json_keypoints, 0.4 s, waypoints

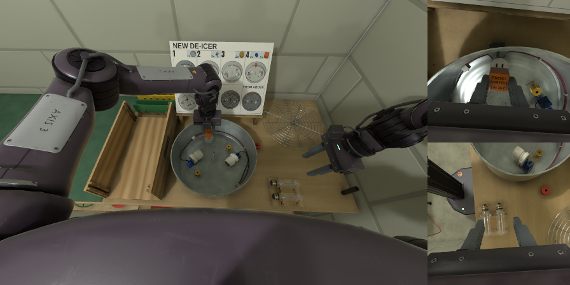R 328 -292 226, 0 38 -93, 100 0 0, 50. L 539 38 88, 0 0 -100, -1 -100 0, 33. Base. Camera 123 0 686, 51 2 -86, 3 -100 0
{"right": {"points": [328.2, -337.6, 336.7, 293.2, -291.9, 225.7, 363.3, -292.1, 225.6]}, "left": {"points": [539.2, 38.4, 207.6, 538.8, 12.1, 87.6, 539.2, 64.8, 87.6]}, "base": [0.0, 0.0, 0.000]}

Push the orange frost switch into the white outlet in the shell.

{"right": {"points": [328.4, -337.4, 336.7, 293.3, -291.8, 225.7, 363.4, -292.0, 225.6]}, "left": {"points": [544.5, 37.5, 200.3, 544.5, 27.5, 80.3, 544.6, 47.6, 80.3]}, "base": [-0.1, -0.1, 0.000]}
